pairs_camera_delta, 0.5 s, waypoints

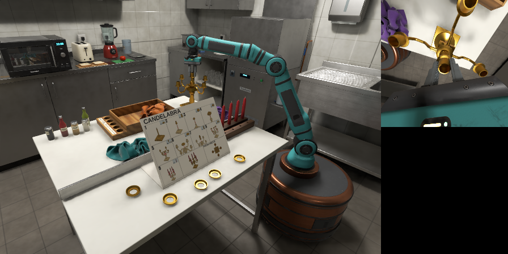R 14 -370 1578, -2 88 47, -96 -15 24, 27. Base. Camera 663, 2 -88 -47

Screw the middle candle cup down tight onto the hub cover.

position x=-1 y=+0 z=+0 rotation rx=+0.0 ry=+0.0 rz=-0.1 grip=+19 | base forward=+0 left=+0 turn_left=+0.0
